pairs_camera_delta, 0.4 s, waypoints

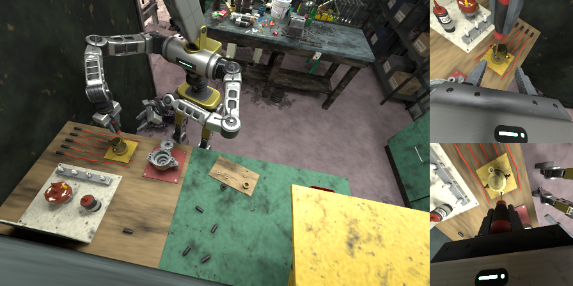R -458 -72 915, -9 55 83, 37 -76 54, 29. L -363 -95 961, -81 46 35, -25 -82 51, 62. Base. Camera 996, 9 -55 -83

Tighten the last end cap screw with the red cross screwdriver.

R: position x=+0 y=-2 z=-3 rotation rx=-0.6 ry=+3.5 rz=+5.2 grip=-29 | L: position x=-1 y=+0 z=+0 rotation rx=-0.2 ry=+0.1 rz=+0.5 | base forward=+0 left=+0 turn_left=+0.0
